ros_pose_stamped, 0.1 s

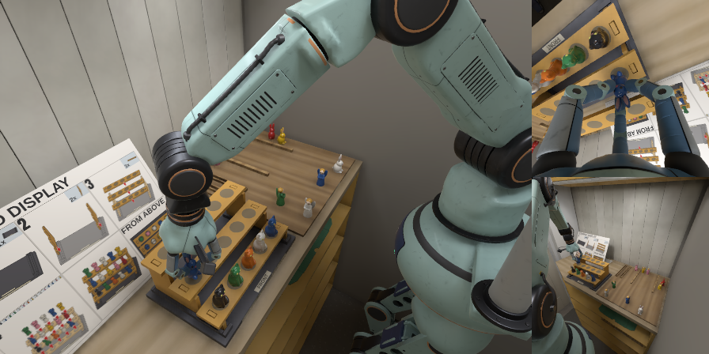R 431 395 142, 14 0 -99, 84 52 12, 16, tips 0 -16 146, 14 8 146, -14 8 146. Base. Camera 118 630 643, 40 -67 -62, -86 -51 0
pose: {position: {x: 0.4306, y: 0.3951, z: 0.1422}, orientation: {x: 0.487, y: 0.870, z: 0.034, w: 0.060}}
gripper: {position: 0.0162}
thumb: {thumb_x: 0.0000, thumb_y: -0.0161, thumb_z: 0.1460}
index: {index_x: 0.0142, index_y: 0.0081, index_z: 0.1460}
middle: {middle_x: -0.0138, middle_y: 0.0080, middle_z: 0.1460}
base: {forward: 0.0000, left: 0.0000, turn_left: 0.000}

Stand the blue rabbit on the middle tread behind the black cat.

pose: {position: {x: 0.4303, y: 0.3950, z: 0.1362}, orientation: {x: 0.487, y: 0.870, z: 0.038, w: 0.064}}
gripper: {position: 0.0013}
thumb: {thumb_x: 0.0000, thumb_y: -0.0071, thumb_z: 0.1421}
index: {index_x: 0.0019, index_y: 0.0006, index_z: 0.1387}
middle: {middle_x: -0.0006, middle_y: 0.0012, middle_z: 0.1387}
base: {forward: -0.0001, left: 0.0000, turn_left: 0.000}
